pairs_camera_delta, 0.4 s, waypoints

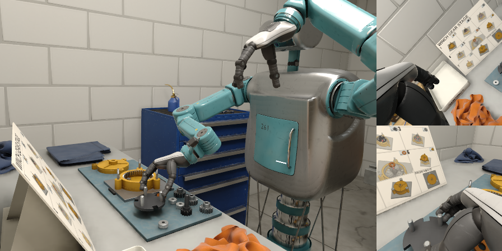R -101 192 846, -34 84 -41, -87 -11 48, 60, tips 14 11 124, 21 87 126, 4 85 125. L 159 -98 643, -4 98 18, 87 -5 49, 96, tips 15 12 123, 21 -106 124, 4 -106 125. Base. Camera 1226, 4 -98 -18

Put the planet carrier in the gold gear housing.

R: position x=-21 y=-63 z=+58 rotation rx=-0.5 ry=+9.4 rz=+2.0 grip=-15 thumb thumb_x=+3 thumb_y=+24 thumb_z=-4 index index_x=-1 index_y=-16 index_z=-1 middle middle_x=+1 middle_y=-9 middle_z=-1 | L: position x=+0 y=+0 z=+0 | base forward=+0 left=+0 turn_left=+0.0
